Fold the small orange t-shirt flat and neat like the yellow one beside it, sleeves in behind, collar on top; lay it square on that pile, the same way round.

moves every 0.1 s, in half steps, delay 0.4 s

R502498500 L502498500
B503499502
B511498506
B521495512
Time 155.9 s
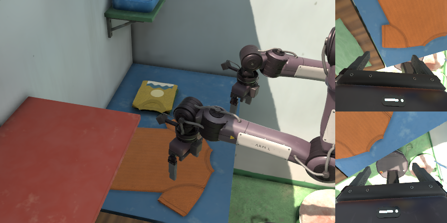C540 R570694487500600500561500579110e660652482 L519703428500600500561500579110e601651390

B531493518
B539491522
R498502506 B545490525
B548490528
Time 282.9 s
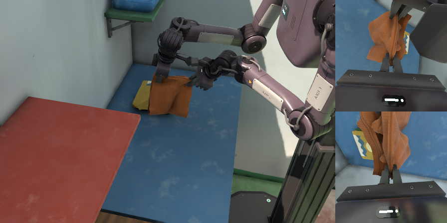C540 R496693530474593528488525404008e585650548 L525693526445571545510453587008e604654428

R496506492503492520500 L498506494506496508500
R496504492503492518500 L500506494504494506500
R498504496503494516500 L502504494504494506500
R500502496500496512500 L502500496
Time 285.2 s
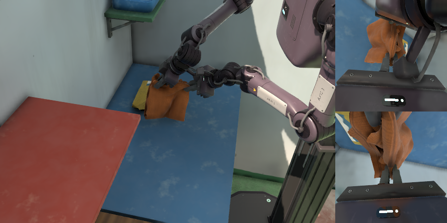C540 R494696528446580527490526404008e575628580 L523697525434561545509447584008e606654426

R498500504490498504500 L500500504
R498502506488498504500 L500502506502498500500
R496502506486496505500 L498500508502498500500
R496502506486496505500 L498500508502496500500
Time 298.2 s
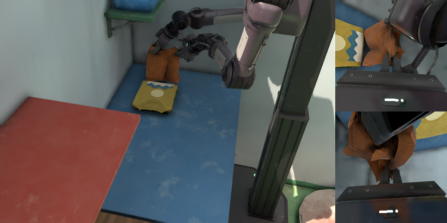C540 R488708611446583515469497405007e608651604 L515702602448561560526444579008e563653483

R491500470502494494500 L495498476498498498500
R493500470502496492500 L495500476498496498500
R493500470500496492500 L495502474500496498500
R493502468500494492500 L495502472500496498500
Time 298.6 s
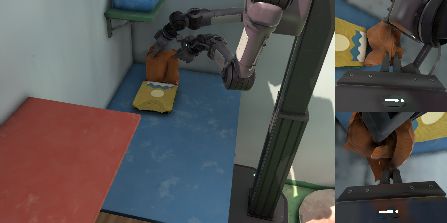C540 R487708608450585514471499404007e604651604 L514703599448563558523445580008e563654482

R491500466502494494500 L495502472500496496500
R493500466502496494500 L495504470500498496500
R493502468502496492500 L497504472500498496500
R495504468502496492500 L495508470
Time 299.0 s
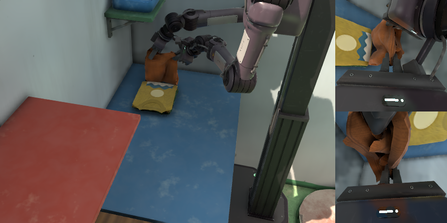C540 R485709602454588513475501403007e600652603 L513704594448564556521446581008e563654478

R493506466502498492500 L497510472498500498500
R495510468502498490500e471502483 L497514470498502496500e493498476
R495508468502498492500e471500483 L495514470
R495508470504500492500e472498489 L495514470498500498500
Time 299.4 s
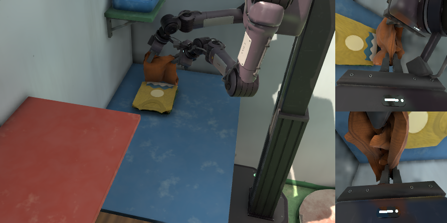C540 R483710594460591512480504402007e593652601 L511705588449566554517445582008e564654473

R497508474504500492500 L499514474498500498500
R497506480 L499512480
R499504486500498498500 L500508488500500498500
R502502494500498498500
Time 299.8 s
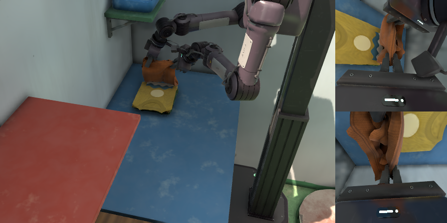C540 R481712588465593512481506402007e589652599 L510708582450568554516446583008e563654469

R502500498 L502500498
hold
L502498498
hold
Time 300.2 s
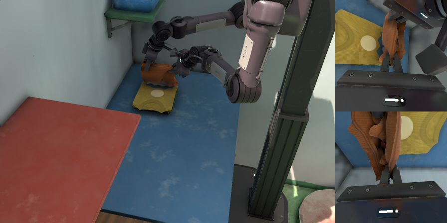C540 R480713583469594514482508402007e585652598 L509711578452569553516447583008e564654466

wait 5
R500500496502500500500 L502500496
R500502492 L500502492
R500504488 L499506486500500498500
R499508482502498500500 L499508484
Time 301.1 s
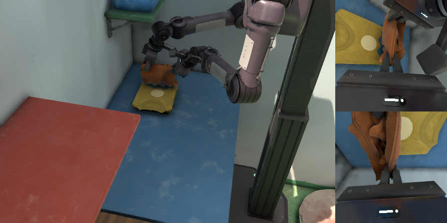C540 R480714583469594514482508402007e585652597 L509711578452569553516447583008e564654466

R497510478504498500500 L499510480500500498500
R495512478 L497512478
R495512476502500500500 L497514478500498498500
R497512476504500500500 L499514478500500496500
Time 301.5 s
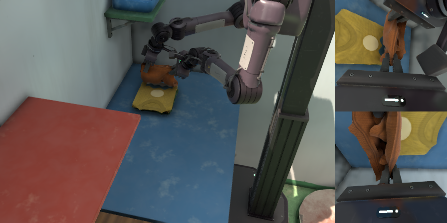C540 R480715581470594515483510402007e583651598 L509712576452570553515447583008e564654464

R497512476504500498500 L499514476
R497514476504500496500 L497516476498500498500
R497514476504500494500 L497520476498502496500
R497516474504500490500 L497522476498502496500
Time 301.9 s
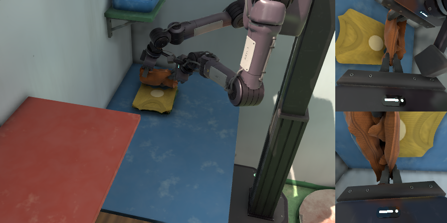C540 R479718576470594517483512402007e579650597 L508716571454571553514447584008e565653461

R497516476504500490500 L497522474498502496500
R497516478504500492500 L497522476498502496500
R499514482502502494500 L497520480498502496500
R501514484502502494500 L499518484500502496500
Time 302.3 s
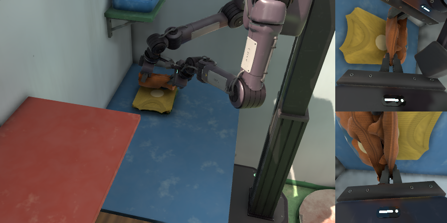C540 R478721572474595519483515403007e575650595 L507719567456573552514448584008e565653459

R499514486 L501516486500502498500
R499514486500500496500 L501516486500502498500
R500512488500500496500 L500516488
R500512490502500496500 L500514490500500498500
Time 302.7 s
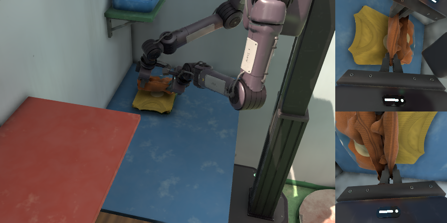C540 R477726567481596522483519403007e568648588 L506725562459575552514448585008e565652456

R502514492502500496500 L500512492498502498500
R502512494500502496500 L500512492498502498500e488498498
R500510494500502496500 L500512492500502498500
R500510494502502496500 L502510494
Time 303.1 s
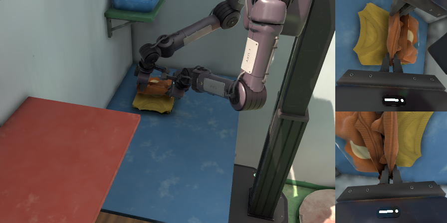C540 R476729564484596522484520403007e565646585 L506728559461575553514448584008e565652455

R502508496 L500508496
R502504496 L502506496500500498500
R504500500500500498500
hold
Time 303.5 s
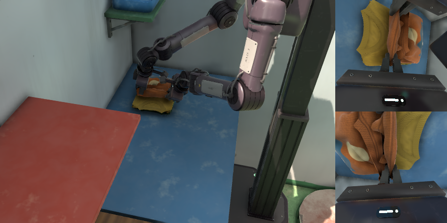C540 R476732563487596523483520404007e562645582 L505731557462576553515449585008e563652455

R502498500
hold
hold
hold
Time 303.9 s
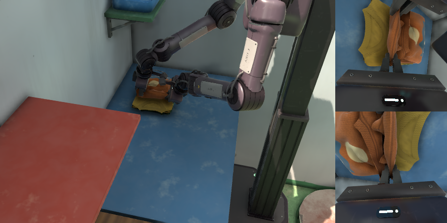C540 R476733562488597523483521404007e560644581 L505732557463576553514448584008e563652455

R502498502 L502498502
R504498504 L502498504
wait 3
R502498500500500500527 L502498500500500500526
L502496500
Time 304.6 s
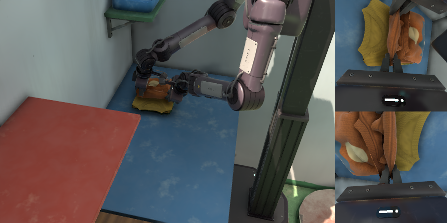C540 R476733562488597523483521404007e560644581 L505732557463576553514448584008e563652455

R502496500 L502494500
L502492500
R502496500 L502492498
R502496498 L502494496
R502496496 L500496496
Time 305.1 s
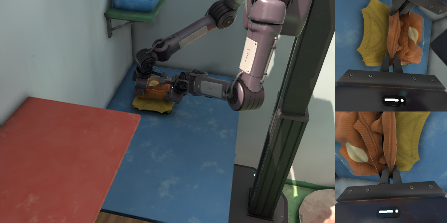C540 R476733562488597523483521404009e560644581 L505732557463576553514448584012e563652455

R502496496 L500498496
hold
hold
hold
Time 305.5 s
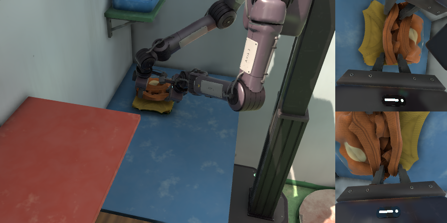C540 R476732562488597523483521404034e560644581 L505730557463576553514448584034e563652454

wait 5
R502490498 L504490498
R504478498 L508480494
R506466496 L510470488
R506462496 L512464488
R504464496 L510468490
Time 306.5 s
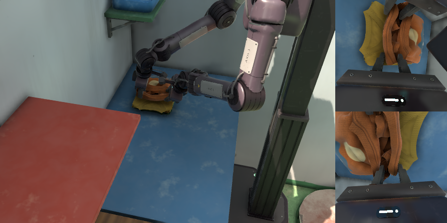C540 R476732561488597523483521404034e560644581 L505730556463577553514448584034e563652453

R504472498 L508474494
R506482506500500502500 L504484502496502500500
R507490514498500502500 L503492514492502500500
R507494524496500504500 L501494528488502500500
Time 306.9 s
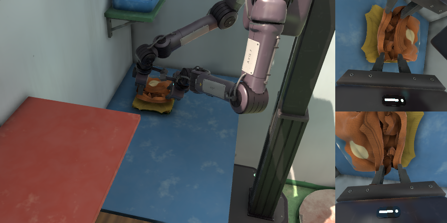C540 R476726560488597523483521404034e562645583 L507724554463576553514448584034e565651449

R507494532494500506500e527512513 L501496536484502499500
R509494540494500506500 L500496542480502497500
R510494542492500506500 L502498546478504497500
R508496544492500506500 L500498548476504497500
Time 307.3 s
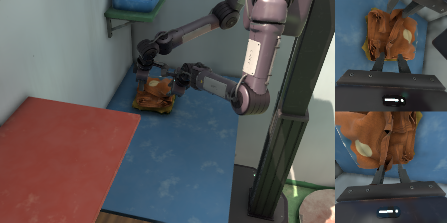C540 R477721561487597523483520404034e565646585 L507721554464578551515451586034e565650449

R508498544492500506500 L500496546476504497500
R507498538494500506500 L502496542478504499500
R507498532494500506500 L501496536482502499500
R505496522 L501496526486502499500
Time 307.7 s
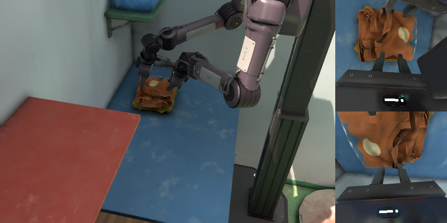C540 R478720569483597518482514403034e572649589 L507720563466585540516463592034e560653460

R505498514498500502500 L503498516492502498500
R502498506 L502498506496500500500
hold
hold
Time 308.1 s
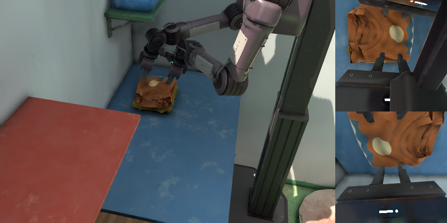C540 R480720579478597512481508402034e579651592 L507720574469592525518480596034e553652477

hold
hold
hold
L502500498
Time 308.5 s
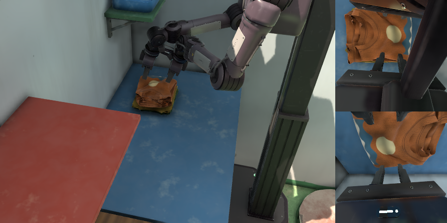C540 R480720580477597511481507402034e580651593 L507720575469592522518483597034e553652479

hold
L500500498
hold
hold
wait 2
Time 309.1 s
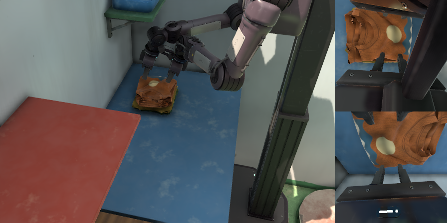C540 R480720580478597511481507402034e580651593 L507720575469592522518483597034e553652479

Re492498510
Re489494520
Re487492523
R500498496500500500466e485492517 L502500496500500500466
R502498490e486494505 L502500492
R499498482498500498500e484494493 L501500484498500498500
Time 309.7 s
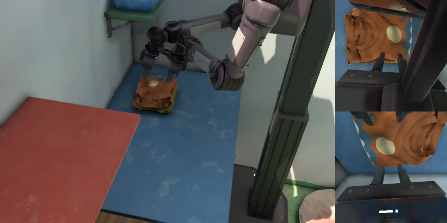C540 R480720580478597512481507402034e580651594 L506720575469592522518483597034e553652479

R497500474498500494500e477496483 L499500476
R495502466498500492500 L499502468498500496500
R493502460498500492500 L497502464496500496500
R492502456498500492500 L499504462494502496500
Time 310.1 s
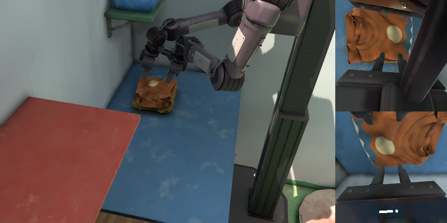C540 R480720579477597512481507402034e577650597 L506720575469592522518483597034e553652478

R492502456498500492500 L497504460494500496500
R492502458498500494500 L499506462496500496500
R495504462498500494500 L499504466496500498500
R497504468498500494500 L499506472496500498500
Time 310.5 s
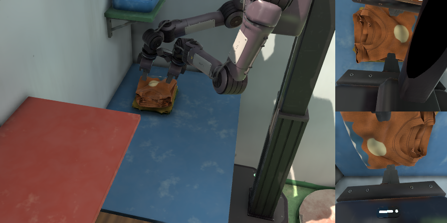C540 R478721573483598510482506402000e572649593 L506721569471594520518485597000e554653475

R497504478498500496500 L499506482
R499508486 L500508488e496498496
R502510492 L500510492e492498498
R502512496 L502516496
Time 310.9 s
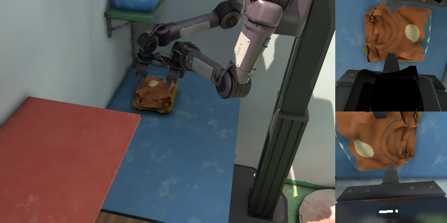C540 R476722564488599508482506402000e566647587 L505722560474595516518488598000e556653470

R502520498 L502520498
R500524498 L502522498
R502524498 L502522498
R502524498 L502524498
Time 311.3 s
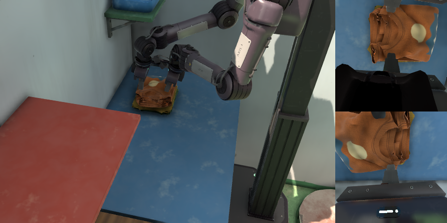C540 R476724560490599507482505402000e564646584 L504724557474595515518489598000e556653468

R502522500 L502522498
R502518500 L502518498
R504512498 L502512498
R502506498 L502506500
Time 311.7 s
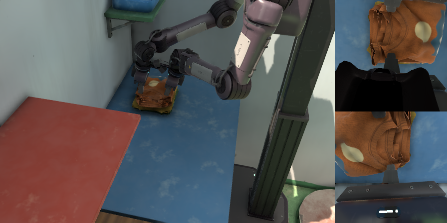C540 R476730559490599507482505402000e561644583 L504730557474595516518489598000e556653469

hold
R502498500
hold
hold
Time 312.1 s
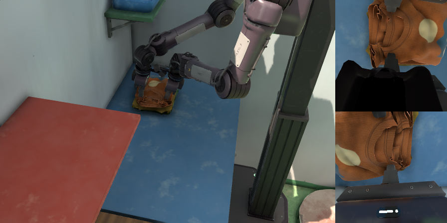C540 R476733559490599507482505402000e560644583 L504734556475595515518489598000e556653470

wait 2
R502502500 L502502500
R502504500 L502506500
R502504500 L502506500
R502506500 L502504500
R502506500 L502504500
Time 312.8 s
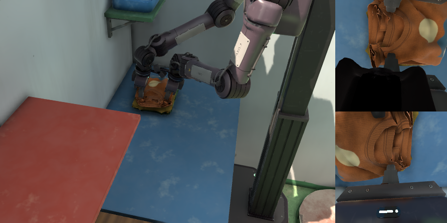C540 R476734559490599507482505402000e559643583 L504734556474595516518489598000e556653470

R504506500 L500506500
R504506500 L500506500
R502504500 L502506500
R502504500 L502506500
